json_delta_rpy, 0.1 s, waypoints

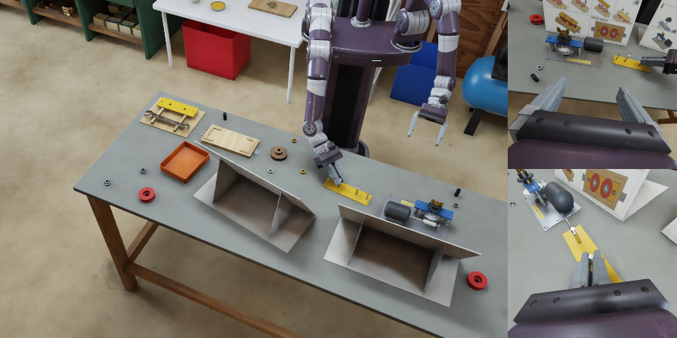R 676 -40 40, 60 55 -58, 68 -73 0, 9. L 520 250 156, 78 -26 -57, -31 -95 0, 94. Base. Camera 1870 -204 1452, -65 -9 -76, -14 99 1

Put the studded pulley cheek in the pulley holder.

{"right": {"position": {"x": 0.0, "y": 0.0, "z": 6.0}, "rotation": {"roll": 0.1, "pitch": 0.1, "yaw": -0.1}, "grip": 0.00}, "left": {"position": {"x": -0.4, "y": -0.5, "z": -0.3}}}
